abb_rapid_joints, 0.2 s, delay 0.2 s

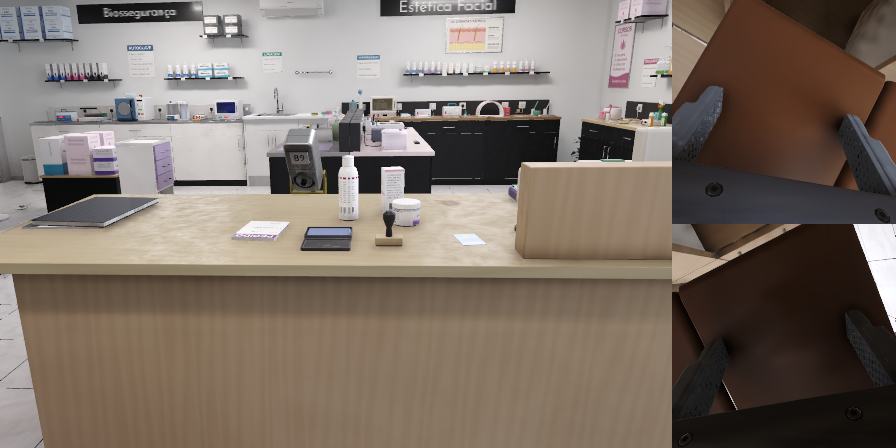R joints -52 6 88 110 -37 103 25, 82 -422 634, 82 57 -8, -17 12 -98, 91. L joints 81 20 -106 122 -32 -10 -148, 254 -177 633, -11 -98 -15, 25 -17 95, 90. Torso joints 20. Camera 1740 -1332 1305, -73 63 -26, 66 75 -2
T_ROB_R: MoveAbsJ [-52.0,5.9,87.9,110.3,-36.9,103.0,24.8], vmax, fine, tool0;
T_ROB_R: g_MoveTo 90.7;
T_ROB_L: MoveAbsJ [81.5,19.7,-105.8,122.3,-32.2,-9.5,-148.0], vmax, fine, tool0;
T_ROB_L: g_MoveTo 90.0;
Set_torso [19.7];

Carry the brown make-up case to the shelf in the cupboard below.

T_ROB_R: MoveAbsJ [-47.4,13.7,81.2,107.5,-42.0,98.3,24.5], vmax, fine, tool0;
T_ROB_R: g_MoveTo 90.9;
T_ROB_L: MoveAbsJ [77.8,15.3,-103.9,114.0,-34.0,-7.5,-147.8], vmax, fine, tool0;
